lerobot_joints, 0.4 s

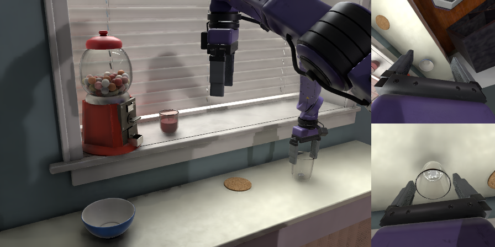R joints 128 24 -54 104 63 -45 -39, 280 -611 731, 0 0 -100, 71 71 0, 94. L joints 130 -11 73 45 89 128 -171, 493 -88 1102, 0 0 -100, 0 100 0, 94. Torso joints 629. Camera 346 671 1273, 28 -91 -32, -96 -29 0
{"right_j1.pos": 128.4, "right_j2.pos": 24.0, "right_j3.pos": -54.0, "right_j4.pos": 103.6, "right_j5.pos": 62.7, "right_j6.pos": -45.1, "right_j7.pos": -39.4, "right_grip.pos": 100, "left_j1.pos": 130.3, "left_j2.pos": -11.0, "left_j3.pos": 73.0, "left_j4.pos": 44.5, "left_j5.pos": 89.0, "left_j6.pos": 128.2, "left_j7.pos": -171.3, "left_grip.pos": 100, "t1.pos": 629.2}

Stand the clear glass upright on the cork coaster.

{"right_j1.pos": 127.2, "right_j2.pos": 25.6, "right_j3.pos": -52.5, "right_j4.pos": 102.9, "right_j5.pos": 62.9, "right_j6.pos": -43.2, "right_j7.pos": -40.5, "right_grip.pos": 100, "left_j1.pos": 130.3, "left_j2.pos": -11.1, "left_j3.pos": 73.0, "left_j4.pos": 44.4, "left_j5.pos": 89.0, "left_j6.pos": 128.3, "left_j7.pos": -171.4, "left_grip.pos": 100, "t1.pos": 629.2}
